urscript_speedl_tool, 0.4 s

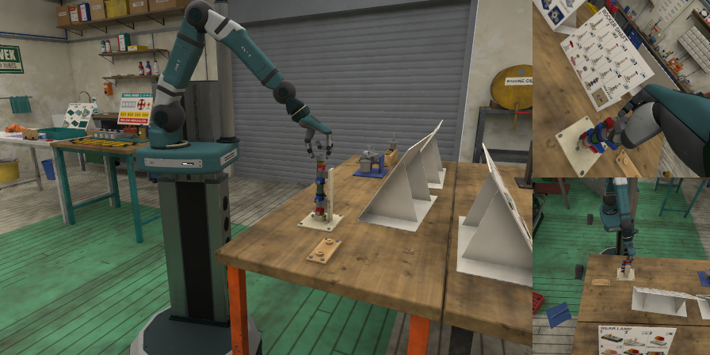R 171 236 1156, -1 100 0, 98 1 -18, 17, tips 18 26 124, 15 72 125, 7 43 74. Base. Camera 471, -1 26 97, 100 2 0

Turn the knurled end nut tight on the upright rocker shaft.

speedl(in_tool([-0.034, 0.010, 0.000, 0.00, -0.01, 0.04]), a=5)
rq_move(200)
set_thumb([-0.007, -0.019, 0.004])
set_index([0.001, -0.007, -0.001])
set_middle([0.000, 0.000, 0.000])
set_base([0.000, 0.000, 0.000])
